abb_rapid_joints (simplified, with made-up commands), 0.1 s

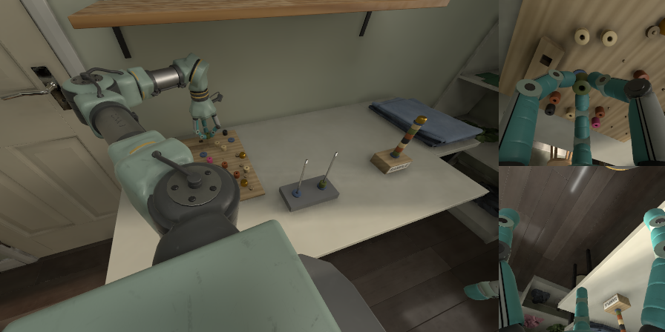R joints 116 18 -102 100 -96 99 137, 451 -34 227, 0 0 -100, 0 100 0, 142, tips 0 -82 147, 71 41 147, -71 41 147. L joints 83 118 -88 91 -119 103 -89, 136 709 99, 0 1 -100, 86 -51 0, 17, tips 0 16 146, 14 -8 146, -15 -8 146. Torso joints 253. Base. Head 67 46. Camera 54 77 550, 27 64 -72, 92 -38 0
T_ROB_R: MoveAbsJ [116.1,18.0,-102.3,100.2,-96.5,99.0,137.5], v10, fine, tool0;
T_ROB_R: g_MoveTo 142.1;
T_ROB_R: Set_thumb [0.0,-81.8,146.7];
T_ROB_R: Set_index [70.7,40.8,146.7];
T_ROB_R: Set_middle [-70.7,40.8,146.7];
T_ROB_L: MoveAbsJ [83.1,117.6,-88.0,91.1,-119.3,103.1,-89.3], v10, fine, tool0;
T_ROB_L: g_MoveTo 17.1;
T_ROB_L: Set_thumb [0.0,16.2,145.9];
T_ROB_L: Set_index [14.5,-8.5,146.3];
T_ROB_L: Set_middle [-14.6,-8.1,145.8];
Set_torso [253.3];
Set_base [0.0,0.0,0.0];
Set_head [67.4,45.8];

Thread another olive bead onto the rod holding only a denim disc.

T_ROB_R: MoveAbsJ [116.0,18.0,-102.4,100.2,-96.5,98.9,137.6], v10, fine, tool0;
T_ROB_L: MoveAbsJ [83.9,116.3,-84.3,105.1,-122.2,108.8,-73.0], v600, fine, tool0;
T_ROB_L: g_MoveTo 2.4;
T_ROB_L: Set_thumb [0.0,6.5,141.0];
T_ROB_L: Set_index [0.5,-0.9,138.3];
T_ROB_L: Set_middle [-2.4,-1.4,139.0];
Set_base [0.0,0.1,0.0];
Set_head [67.3,45.8];
